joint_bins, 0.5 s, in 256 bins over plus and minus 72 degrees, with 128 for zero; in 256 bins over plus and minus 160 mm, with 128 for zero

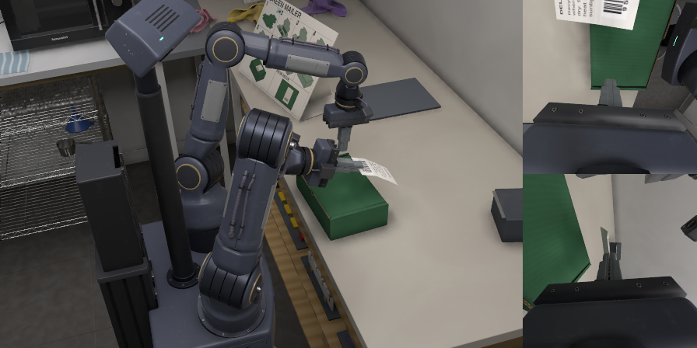R joints -52 28 8 124 -104 66 39, 432 34 160, 94 -1 -34, 34 0 94, 0. L joints -33 23 -23 88 -9 80 -72, 443 161 136, -11 -1 -99, -99 -6 11, 0. Torso joints 454. Base. Camera -43 -1146 1109, 16 78 -60, 97 -25 -7

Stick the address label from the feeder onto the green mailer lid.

117 129 136 132 137 136 132 0 128 128 128 128 128 128 128 1 128 128 128 128
